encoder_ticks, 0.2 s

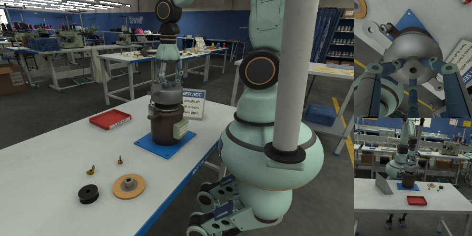R joints 6 -6 132 2 45 82, 297 -28 268, 1 0 -100, 2 -100 0, 35, tips 0 -25 146, 23 13 146, -22 13 147. Torso joints 241. Base. Camera 18 650 467, 29 -85 -44, -94 -34 3
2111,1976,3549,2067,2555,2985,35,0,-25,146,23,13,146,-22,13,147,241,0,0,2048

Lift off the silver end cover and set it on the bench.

2110,1926,3500,2064,2654,2989,20,0,4,130,-12,-7,121,14,-7,121,241,0,0,2048
